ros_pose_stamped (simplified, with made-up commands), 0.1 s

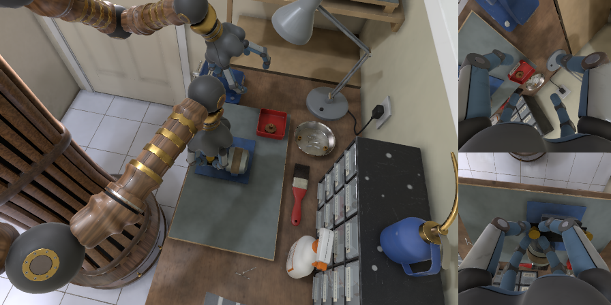R 476 342 134, 1 0 -100, 30 95 0, 31, tips 0 -25 179, 25 0 178, 0 25 179, -25 0 179. L 415 618 240, 36 41 -84, -46 86 22, 119, tips 0 69 179, 69 0 179, 0 -69 179, -70 0 179. Camera 722 25 876, -24 43 -87, 83 55 4
right_pose: {position: {x: 0.4757, y: 0.3421, z: 0.1343}, orientation: {x: 0.153, y: 0.988, z: -0.001, w: 0.005}}
right_gripper: {position: 0.0308}
right_thumb: {thumb_x: 0.0000, thumb_y: -0.0254, thumb_z: 0.1786}
right_index: {index_x: 0.0249, index_y: -0.0001, index_z: 0.1783}
right_middle: {middle_x: -0.0001, middle_y: 0.0250, middle_z: 0.1785}
right_ring: {ring_x: -0.0252, ring_y: 0.0002, ring_z: 0.1789}
left_pose: {position: {x: 0.4154, y: 0.6183, z: 0.2397}, orientation: {x: -0.206, y: 0.936, z: 0.166, w: 0.231}}
left_gripper: {position: 0.1188}
left_thumb: {thumb_x: 0.0000, thumb_y: 0.0694, thumb_z: 0.1785}
left_index: {index_x: 0.0689, index_y: -0.0003, index_z: 0.1789}
left_middle: {middle_x: -0.0005, middle_y: -0.0689, middle_z: 0.1789}
left_ring: {ring_x: -0.0698, ring_y: 0.0005, ring_z: 0.1786}

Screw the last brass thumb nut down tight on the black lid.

right_pose: {position: {x: 0.4756, y: 0.3415, z: 0.1343}, orientation: {x: -0.056, y: 0.998, z: -0.002, w: -0.001}}
right_gripper: {position: 0.0315}
right_thumb: {thumb_x: 0.0000, thumb_y: -0.0258, thumb_z: 0.1786}
right_index: {index_x: 0.0257, index_y: -0.0003, index_z: 0.1785}
right_middle: {middle_x: -0.0002, middle_y: 0.0248, middle_z: 0.1786}
right_ring: {ring_x: -0.0256, ring_y: 0.0003, ring_z: 0.1791}
left_pose: {position: {x: 0.4151, y: 0.6186, z: 0.2398}, orientation: {x: -0.206, y: 0.936, z: 0.166, w: 0.230}}
left_gripper: {position: 0.1193}
left_thumb: {thumb_x: 0.0000, thumb_y: 0.0697, thumb_z: 0.1786}
left_index: {index_x: 0.0693, index_y: -0.0003, index_z: 0.1789}
left_middle: {middle_x: -0.0005, middle_y: -0.0693, middle_z: 0.1789}
left_ring: {ring_x: -0.0702, ring_y: 0.0005, ring_z: 0.1786}
